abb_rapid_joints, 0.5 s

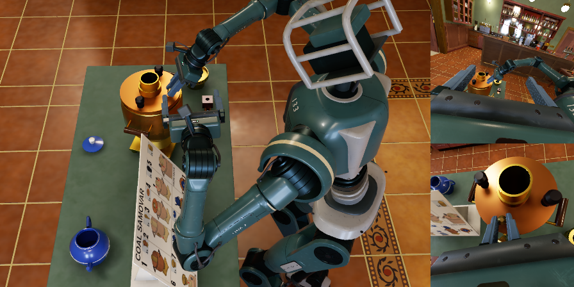R joints 99 28 -98 99 -103 56 37, 543 -9 276, 44 37 -82, 64 -77 0, 18. L joints 42 43 32 133 -74 86 10, 325 235 557, 57 -82 -7, -82 -57 3, 110. Torso joints 391. Base. Camera -147 1010 1462, 30 -57 -76, -89 -47 0
T_ROB_R: MoveAbsJ [99.1,28.5,-97.9,99.0,-103.2,55.7,37.1], vmax, fine, tool0;
T_ROB_R: g_MoveTo 17.8;
T_ROB_L: MoveAbsJ [41.8,43.1,31.6,133.5,-73.7,86.4,10.0], vmax, fine, tool0;
T_ROB_L: g_MoveTo 110.0;
Set_torso [390.7];
Set_base [0.0,0.0,0.0];

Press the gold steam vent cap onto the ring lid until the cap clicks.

T_ROB_R: MoveAbsJ [99.7,28.3,-97.3,98.6,-101.8,56.8,36.3], vmax, fine, tool0;
T_ROB_R: g_MoveTo 0.0;
T_ROB_L: MoveAbsJ [41.8,43.1,31.5,133.5,-73.6,86.4,10.0], vmax, fine, tool0;
Set_base [0.0,-0.1,0.0];
